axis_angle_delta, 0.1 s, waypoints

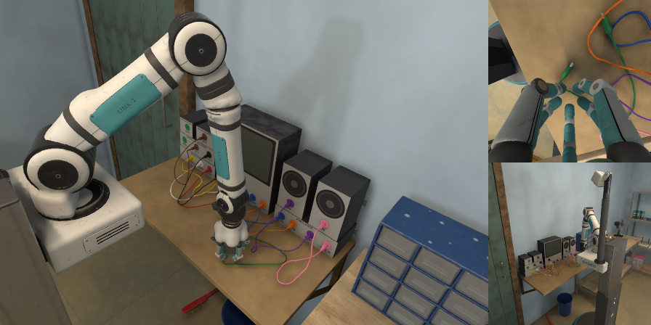R 411 -155 60, 11 9 -99, 38 -93 -4, 28, tips 0 -23 147, 21 -7 146, 13 18 147, -13 18 147, -21 -7 147. Base. Camera -96 -623 853, 63 55 -55, 69 -72 7

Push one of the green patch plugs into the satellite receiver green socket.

position: 0.4 2.5 -1.0; rotation: 0.71 -0.06 0.70 0.1; gripper: 2.8; thumb: 0.0 0.0 0.0; index: 0.0 0.0 0.0; middle: 0.0 0.0 0.0; ring: 0.0 0.0 0.0; little: 0.0 0.0 0.0
base: 0.0 0.0 0.0
